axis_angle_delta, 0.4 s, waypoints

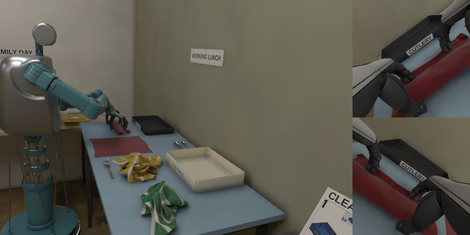R 496 16 27, 0 17 -99, 100 0 0, 64, tips 15 7 124, 21 86 125, 4 87 125. L 490 152 25, 0 -17 -99, -100 0 0, 64, tips 15 -7 124, 21 -86 126, 4 -86 126. Base. Camera 160 -1744 551, 38 89 -24, 92 -38 5

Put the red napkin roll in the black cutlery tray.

right position: 0.0 0.0 -0.8; gripper: 6.4; thumb: 0.0 0.0 0.0; index: 0.0 -0.1 0.0; middle: 0.0 0.1 0.0
left position: 0.0 0.0 -0.6; rotation: 1.00 0.04 0.00 0.4; gripper: 6.4; thumb: 0.0 0.0 -0.1; index: 0.0 0.0 0.0; middle: 0.0 0.1 0.0
base: 0.0 0.0 0.0
